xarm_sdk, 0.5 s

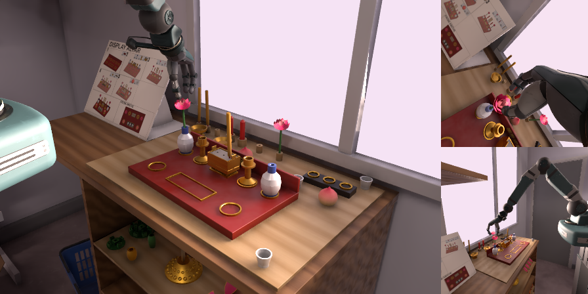R 638 18 213, 2 -6 -100, 100 9 2, 40, tips 15 19 124, 24 74 126, 7 74 125. Base. Camera -196 -553 509, 80 43 -42, 48 -88 1
arm.set_servo_cartesian([637.6, 17.6, 213.3, 178.9, 3.4, 94.8])
arm.set_gripper_position(357)
arm.move_thumb(15.0, 18.8, 124.3)
arm.move_index(23.8, 73.7, 125.5)
arm.move_middle(6.6, 74.5, 125.4)
base.move(0.0, 0.0, 0.0)

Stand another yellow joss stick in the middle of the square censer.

arm.set_servo_cartesian([727.1, 51.5, 228.3, 178.0, 2.0, 95.8])
arm.set_gripper_position(241)
arm.move_thumb(15.1, 25.2, 123.7)
arm.move_index(23.8, 67.5, 125.4)
arm.move_middle(6.5, 67.0, 125.3)
